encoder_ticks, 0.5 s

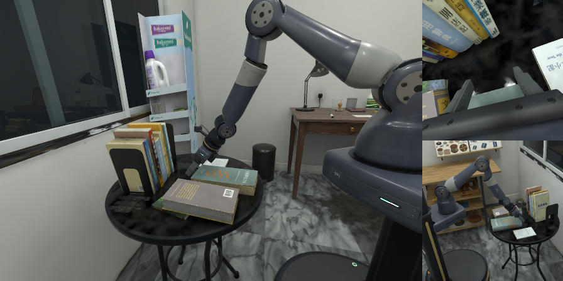R joints 45 65 87 -41 -11 32, 487 -394 47, 50 -33 -80, -56 -83 -1, 76. Torso joints 501. Base. Camera 589 306 390, -24 -92 -31, -96 26 -4
2566,2788,3037,1581,1921,2410,76,501,0,0,2048

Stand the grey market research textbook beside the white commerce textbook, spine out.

2591,2763,3134,1834,1871,2191,76,501,0,0,2048
